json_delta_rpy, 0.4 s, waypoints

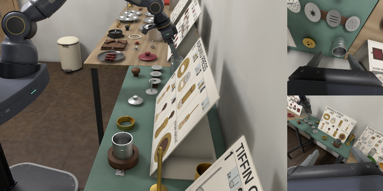R 316 -230 283, 78 45 -44, 62 -70 37, 110. L 641 470 122, 38 13 -92, -34 94 -1, 85. Base. Camera 845 -669 567, -25 82 -51, 96 29 0

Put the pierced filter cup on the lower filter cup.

{"right": {"position": {"x": 0.0, "y": -0.5, "z": -0.1}}, "left": {"position": {"x": 3.7, "y": 22.1, "z": -12.0}, "rotation": {"roll": 0.1, "pitch": -0.2, "yaw": 0.3}}, "base": {"forward": 0.3, "left": -0.1, "turn_left": 0.0}}
